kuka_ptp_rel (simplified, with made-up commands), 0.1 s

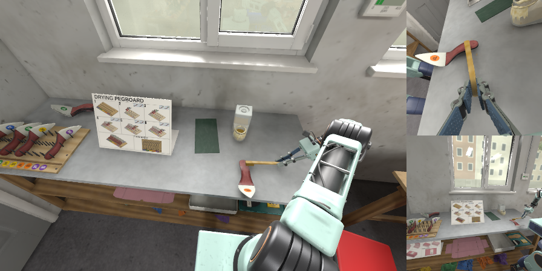R joints 34 83 -11 47 38 96 40, 485 -200 42, -19 75 -64, 97 7 -21, 13. Torso joints 409. Base. Head 6 49. Camera -2 142 763, 66 7 -75, 10 -99 0

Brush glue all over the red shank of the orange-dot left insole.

PTP_REL {A1 -0.80, A2 -1.14, A3 0.25, A4 2.55, A5 0.20, A6 -1.36, A7 -0.29}
GRIP(9.8)
